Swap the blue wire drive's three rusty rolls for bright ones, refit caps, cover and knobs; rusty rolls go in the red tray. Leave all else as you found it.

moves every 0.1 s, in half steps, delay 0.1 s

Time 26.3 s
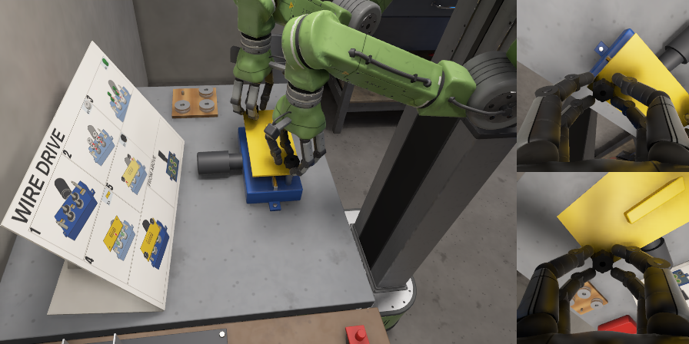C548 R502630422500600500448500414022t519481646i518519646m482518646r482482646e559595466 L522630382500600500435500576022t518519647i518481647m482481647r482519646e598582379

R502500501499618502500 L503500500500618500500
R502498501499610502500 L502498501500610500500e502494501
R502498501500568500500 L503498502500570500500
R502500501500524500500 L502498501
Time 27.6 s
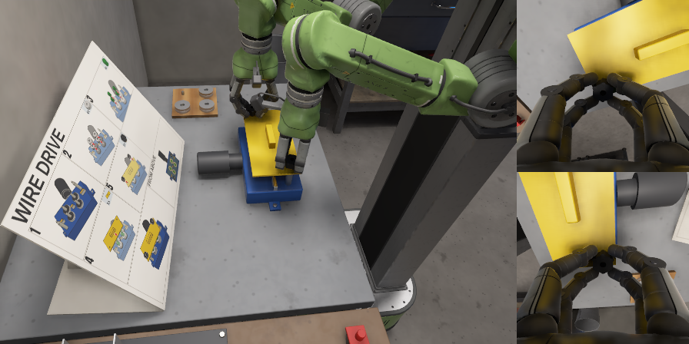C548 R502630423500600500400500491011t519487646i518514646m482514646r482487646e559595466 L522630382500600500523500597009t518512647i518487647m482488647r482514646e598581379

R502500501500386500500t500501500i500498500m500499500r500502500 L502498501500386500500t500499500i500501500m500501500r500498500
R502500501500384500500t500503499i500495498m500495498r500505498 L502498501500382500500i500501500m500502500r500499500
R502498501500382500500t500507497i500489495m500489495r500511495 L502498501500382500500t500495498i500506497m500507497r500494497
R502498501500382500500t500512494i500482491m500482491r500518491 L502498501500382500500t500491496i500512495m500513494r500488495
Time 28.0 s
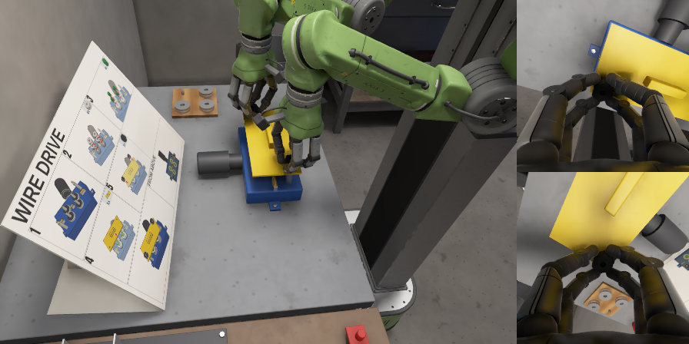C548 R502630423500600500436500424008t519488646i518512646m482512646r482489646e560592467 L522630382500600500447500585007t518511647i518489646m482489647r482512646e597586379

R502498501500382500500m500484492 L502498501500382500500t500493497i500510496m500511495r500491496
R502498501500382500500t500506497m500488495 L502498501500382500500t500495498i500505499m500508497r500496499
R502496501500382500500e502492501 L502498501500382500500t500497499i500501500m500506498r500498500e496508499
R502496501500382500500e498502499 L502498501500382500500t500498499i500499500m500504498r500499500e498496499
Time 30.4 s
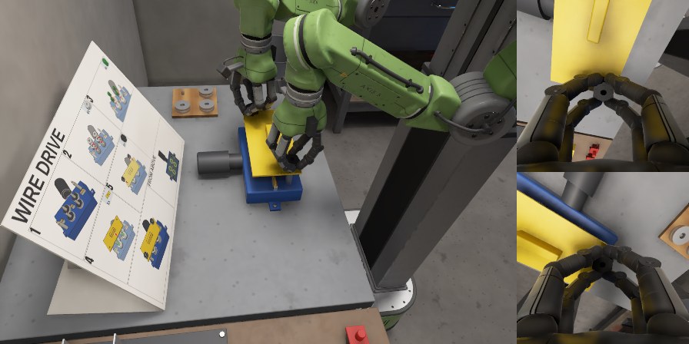C548 R502630423500600500434500575000t518493644i518507645m482505643r482492645e561587468 L522630382500600500592500539001t519509646i518491646m482492645r482509646e595592379

Rt500504498i500490495m500492496r500512494 Lr500502500
Rt500502499i500495497m500496498r500506497 Lt501500500r500501500
Rt499500500i500499500m500499500r500500501 Li500501500r500499500
R502498501500502500500t500499500i500501500m500501500r500499500 L504500501500502500500t500501500i500500499r500501500
R502498501t500498500i500501500r500499500 Lt500502500i500499500m500498500r500502500
Rt500498500i500502500m500501500r500498500 L502500501t500503500i500497500m500497500r500504500
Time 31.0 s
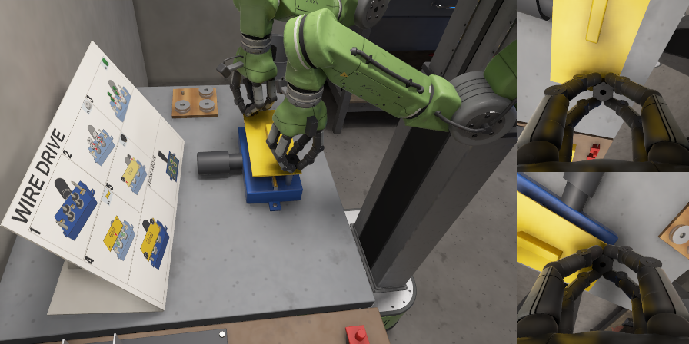C548 R502630423500600500435500576001t518492644i518509645m482507644r482491645e561587468 L522630382500600500593500538004t519510646i518490646m482491645r482509645e595592379

Rt500497500i500502500m500502500r500497500 Lt500503500i500497500m500497500r500504500
R502498501500526500500t500492501i500508500m500509501r500492500e500502500 L502498501500526500500t500507500i500492500m500493501r500508501e506486499
R503498500500574500500t500489502i500508501m500512502r500492501e498500499 L502498501500574500500m500493501e504488501
R503500500500606500500t500493502 L502500501499606502500
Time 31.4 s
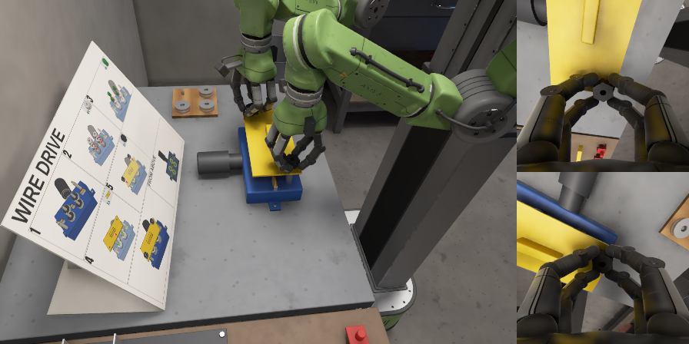C548 R502630423500600500448500585012t519486645i518514645m482512645r482486645e561587468 L522630382500600500597500523015t519516646i518485646m482486646r482516646e595591379

R502500501500616500500m500505501 L503500500499616502500t500502500
R502498501500618500500 L502498501500618500500m500498500
R502498501500618500500 L502498501500618500500
R502500501500618500500 L502498501500618500500
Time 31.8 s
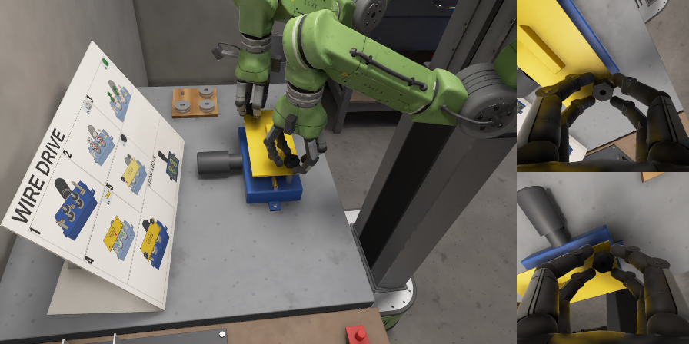C548 R502630422500600500532500595021t519481646i518518646m482519646r482481646e560589467 L522630382500600500580500440021t519519646i518481646m482482646r482519646e597588379

R502500501500618500500 L502498501500618500500
R502500501500618500500 L502498501500618500500
R502498501500618500500 L502500501500618500500
R502498501501618498500 L503500500500618500500e503490500
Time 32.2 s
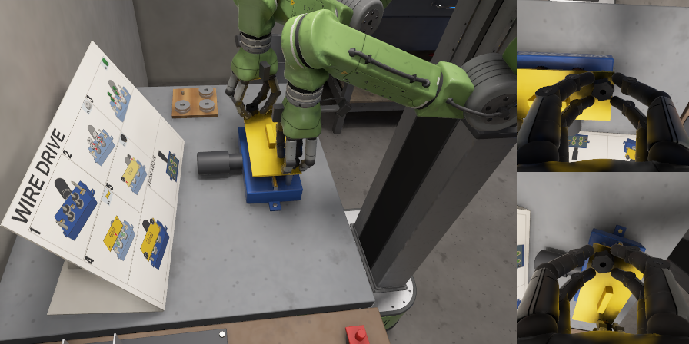C548 R502630423500600500594500534021t519481646i518518646m482519646r482481646e560593467 L522630382500600500503500400021t519519646i518481646m482481646r482519646e597583379

R502500501501618498500 L503498500500618500500e503498500
R502500501500618500500 L502498501499618502500e500502500
R502498501500618500500 L502498501499618502500e500502500
R503498500500618500500 L503498502500618500500e500502500
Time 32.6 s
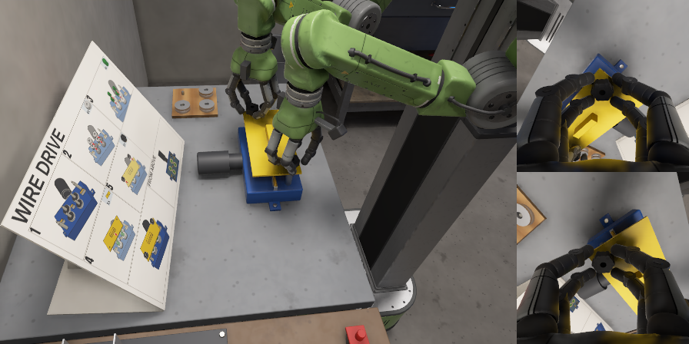C548 R502630423500600500585500448021t519481646i518518646m482519646r482481646e559595466 L522630382500600500424500435021t519519646i518481646m482481646r482519646e598582379

R503500500500618500500 L502498501500618500500
R502500501500618500500 L502500501500618500500e500498500
R502498501500618500500 L502500501500618500500e500504500
R502498501500618500500 L502498501500618500500e500504500
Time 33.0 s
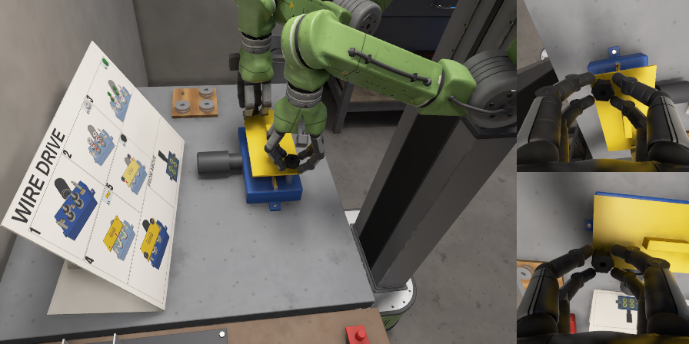C548 R502630423500600500513500401021t519481646i518518646m482519646r482481646e559596466 L522630382500600500402500519021t519519646i518481646m482481646r482519646e598582379

R502500501500618500500 L503500500500618500500e503502500
R502500501500618500500 L502500501500618500500e503500500
R502498501500618500500 L502498501500618500500e503502500
R502498501499618502500 L502498501500618500500
